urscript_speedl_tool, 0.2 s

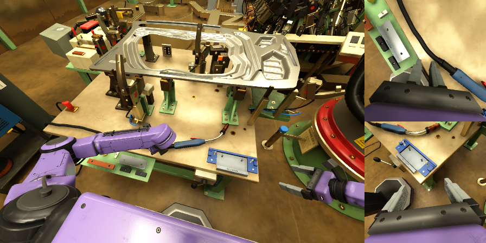R 424 571 157, -42 76 49, 75 0 66, 94. L -125 631 306, -27 94 21, 80 10 59, 22. Base. Head 14 53. Camera 706, 0 80 60, 100 0 0

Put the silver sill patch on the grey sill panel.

speedl(in_tool([0.000, 0.000, 0.000, 0.00, 0.00, 0.00]), a=5) # right
rq_move(0) # right
speedl(in_tool([0.074, -0.150, 0.053, 0.26, 0.11, -1.00]), a=5) # left
rq_move(195) # left
set_base([0.000, 0.000, 0.00])
set_head([0.00, 0.00])
